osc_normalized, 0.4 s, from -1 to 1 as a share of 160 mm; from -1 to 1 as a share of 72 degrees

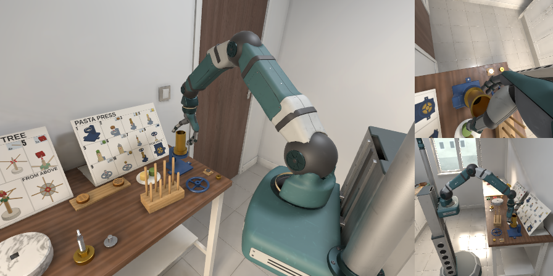R 602 -275 1046, 55 23 -80, -74 -30 -60, 73, tips 15 2 125, 24 90 125, 6 91 125. Base. Camera 78 519 1528, 39 -80 -45, -88 -47 8

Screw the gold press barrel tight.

[0.014, -0.011, -0.001, 0.001, 0.001, 0.584, -0.59, 0.001, 0.008, 0.000, 0.000, 0.000, 0.000, 0.000, 0.000, 0.000, 0.000, 0.000, 0.000]
